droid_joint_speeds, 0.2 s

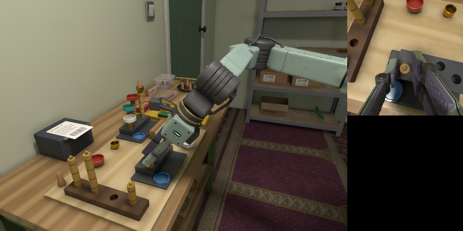R joints 8 97 -88 112 -119 80 78, 661 418 67, 53 30 -79, 50 -87 0, 23. Torso joints 593. Camera 325 726 395, 58 -69 -43, -77 -63 -3

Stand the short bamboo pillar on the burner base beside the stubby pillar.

[0.00, 0.10, 0.15, -0.03, 0.16, 0.08, -0.06, 0.81, 0.000]
